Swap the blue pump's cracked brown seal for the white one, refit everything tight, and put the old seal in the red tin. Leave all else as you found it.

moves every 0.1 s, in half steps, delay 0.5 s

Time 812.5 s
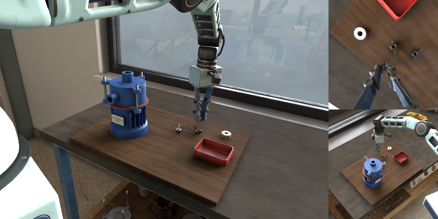C526 R538599435500600500412500453016e507494359

R500504500500500500514
hold
hold
hold
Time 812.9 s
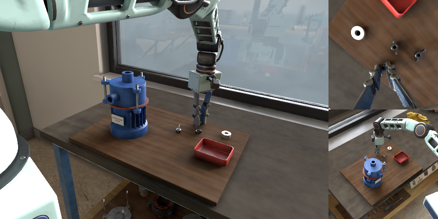C526 R538601435500600500412500452016e507495360

hold
hold
R500486500
R500460500
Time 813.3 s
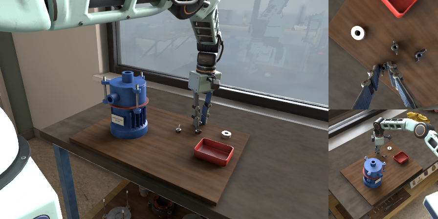C526 R538601435500600500412500453030e507495360

R497426500
R489396497500502500500
R476382496499508501500e494420477
R457380492499512501500e488412475
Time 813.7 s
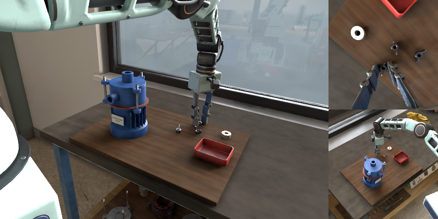C526 R537600434500600500412500452030e507494359

R438392487499518501526e478408473
R421402484499522501500
R408418480499526501500
R398432479499530501500
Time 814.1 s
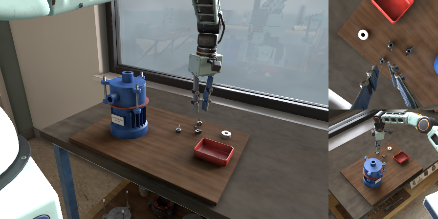C526 R535579434500600501411501455030e507480356

R389444479499532501500
R385452477499532501500
R385456477499532501500
R385456477499534501500
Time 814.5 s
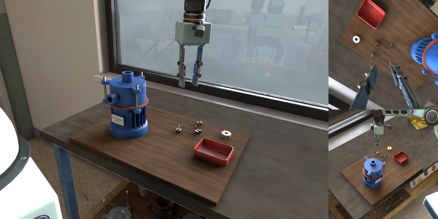C526 R516556430501600501404501473056e500459349

R395466479500530503500
R416486483500524503500
R446508489497516503500
R473526496499508501500
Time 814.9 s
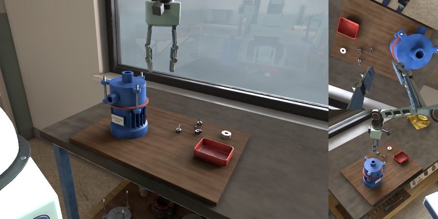C526 R494547426501600501400501494056e487443344

R490528499
R499514499
hold
hold
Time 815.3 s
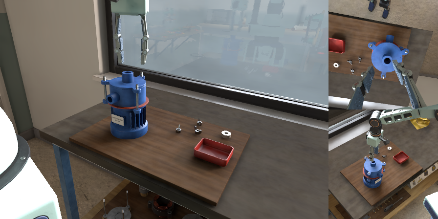C526 R476543422501600500401501513056e478436342

R501524501e511512508
R500546500
R500548500
R500536500500500500466
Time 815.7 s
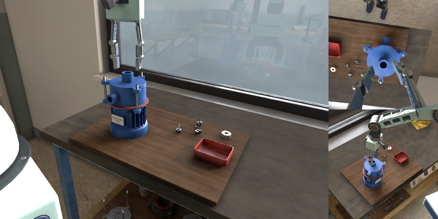C526 R475546422500600500401500514056e478437343

R500520500
hold
R500500500
hold
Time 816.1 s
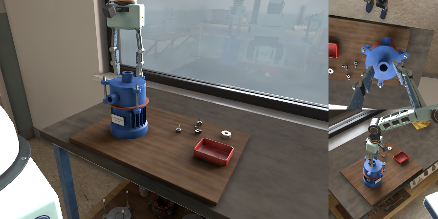C526 R475554422500600500401500514056e480440346

hold
hold
R501486499
R501472499
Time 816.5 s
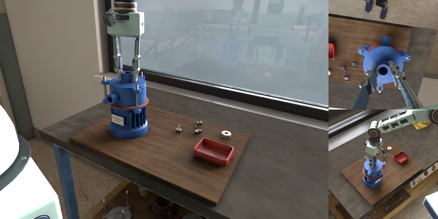C526 R474556422500600500401500514033e480441347

R500450500
R500430500
R500396500
R501376499
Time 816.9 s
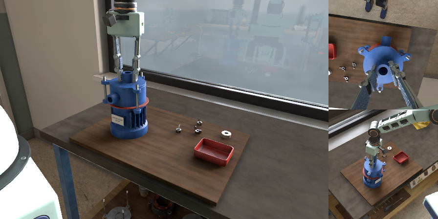C526 R475556422500600500401500514033e480441346

R507388490
R518416476
R546452450
R568482424
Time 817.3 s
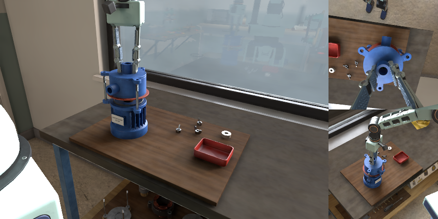C526 R475543422500600499401500514033e478436342

R580502407
R580508407e509476439
R574516413
R564526423
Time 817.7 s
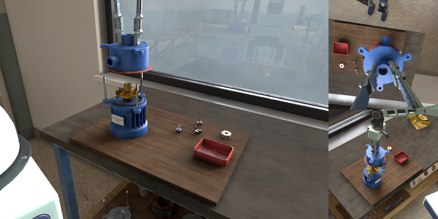C526 R479526417500600501401500513033e476429332

R549554441
R529582464
R513606484497502500500
R501608496
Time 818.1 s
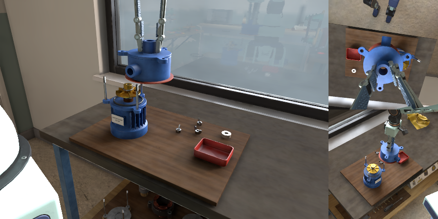C526 R496530397500600501401499513033e477424318

R497610500
R497612500
R497600500
R496582499
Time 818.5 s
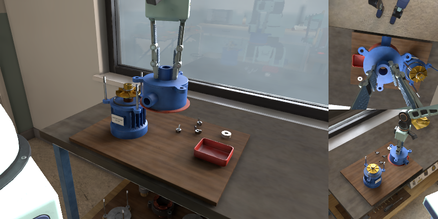C526 R504549388500600501401500514033e483427319

R497554500
R499526499
R499506499
hold
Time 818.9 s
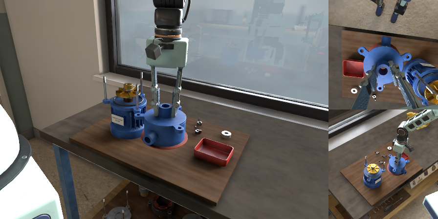C526 R504574388500600500401500515033e492437332

hold
R499502499500500500513
hold
hold
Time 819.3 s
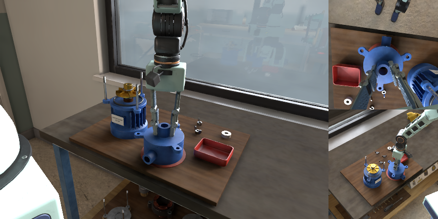C526 R504584388500600500401500515033e495442337

hold
R499500499
hold
R499486499
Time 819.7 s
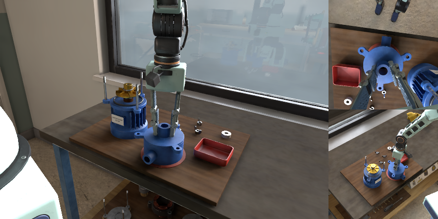C526 R504584388500600500401500515045e495442337

R500458500
R496426504500512500500
R492396511500530500500
R480390523499558501500e451452464
R471402533499588501500e445464482
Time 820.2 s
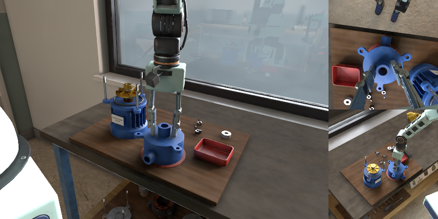C526 R504583388500600500401500514046e494442337

R465426541499606501500e445476502
R461452543500612503500e452488515
R462472544501614501500e459498525
R464486543500614500500
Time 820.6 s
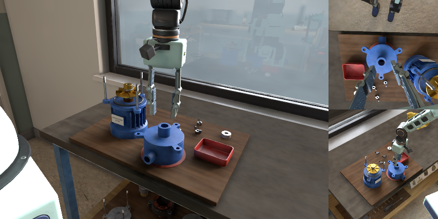C526 R501560392500600500411500545046e486432329

R464494543500612500500
R464496543500612500500
R464496540501612501500
R464496540501612501500
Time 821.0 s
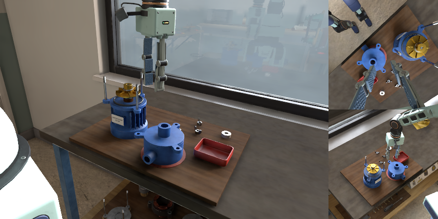C526 R494551400500600500465500594046e475429331

R464496543501614501500
R464498543500612500500
R464498540500608500500
R468500536500596500500
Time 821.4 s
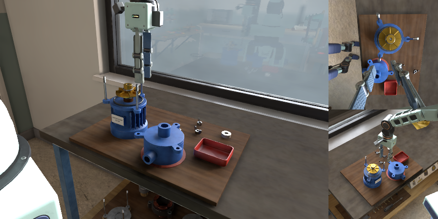C526 R486550409500600500548500588046e467430338

R476508527501574501500
R489520514501540501500e475514520
R497520506500516500500e479510516
R499510501500504500500e490504507
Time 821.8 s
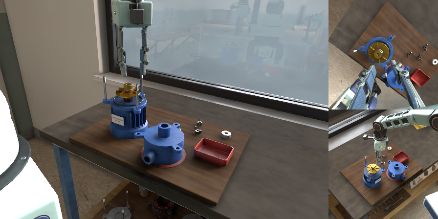C526 R477549419500600500599500514046e459433345

hold
hold
hold
R500520500e492508509
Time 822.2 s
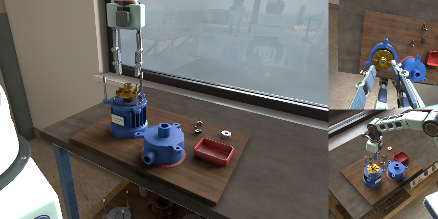C526 R475552422500600500599500486046e453437350

R499540499500502500500e485516519
R499546499e482520521
R500536500500500500469e482518519
R500520500
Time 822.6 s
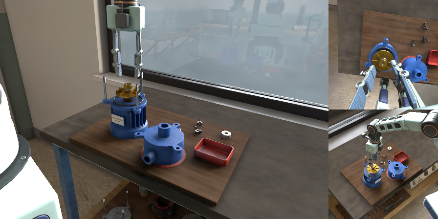C526 R475553422500600500599500486046e453437350

hold
hold
hold
hold
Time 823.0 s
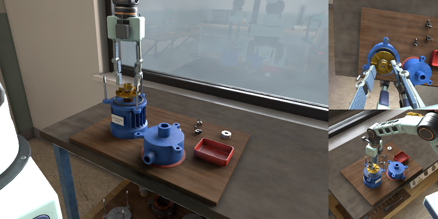C526 R475561422499600500599500485045e449440355

hold
hold
hold
R503496500
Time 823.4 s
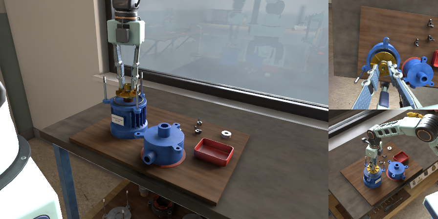C526 R475562422499600500599501486025e449441355

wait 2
R503496500501452499500
R503496500501404499500
R503496500501388499500
R501496499501386499500
R501496499501388499500
R501496499501388499500
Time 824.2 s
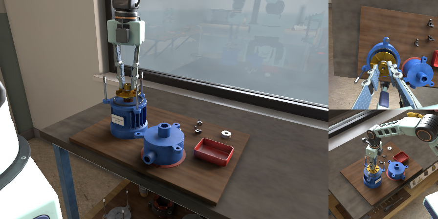C526 R475562422500600500600500490025e450441355

R501496499501386499500
R501496499501388499500
R501496499503390500500
R501496499503386500500
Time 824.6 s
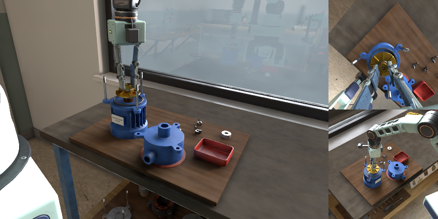C526 R475562422499600499574501567025e457440353

R501496499503386500500
R501496499501388499500
R501496499501388499500
R501496499500390500500e541504490
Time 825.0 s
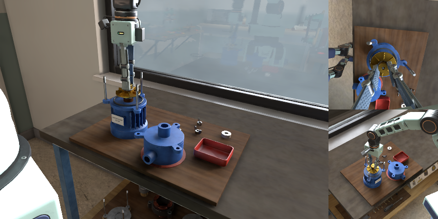C526 R475562422500600499487501599025e464440352

R501496499500388500500
R503496497500386500500
R503496497500388500500
R503496497500386500500
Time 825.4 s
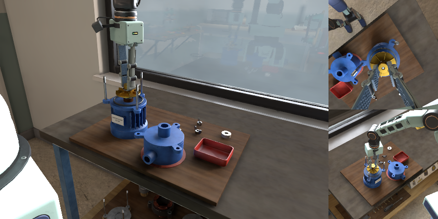C526 R475562422500600500423500564025e471441351

R503496497501388499500
R503496497501386499500
R503496497501388499500
R503496497501388499500
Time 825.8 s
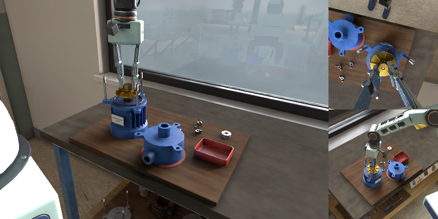C526 R474562422500600500401500484025e479443349

R503496497501388499500e538520492
R503496497501388499500
R503496497501390499500
R501496499501386499500
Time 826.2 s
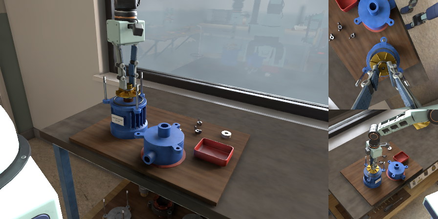C526 R474562422500600500448500415025e486445348

R501496499501388499500
R501496499501390499500
R501496499501388499500
R501496499501396499500e532528495
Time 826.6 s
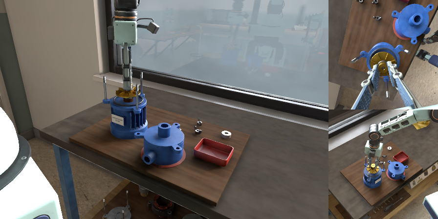C526 R474562422500600500530500404025e494450347

R501496499501436499500
R501496499500478500510
R501496499500496500508
hold
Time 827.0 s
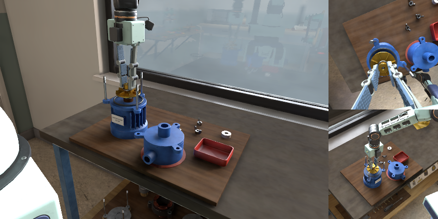C526 R474562422500600500595500469025e500456346

hold
R499502499500510500505
R500502500500550500500
R500500500500594500500
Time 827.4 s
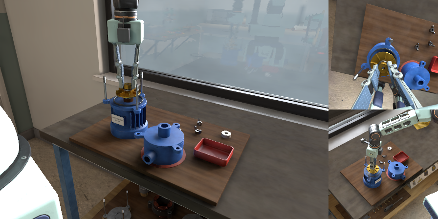C526 R475561422500600500600500498032e504458346

R499500501500616500500
R497500500500618500500
R500500500500618500500
R500498500500616500500
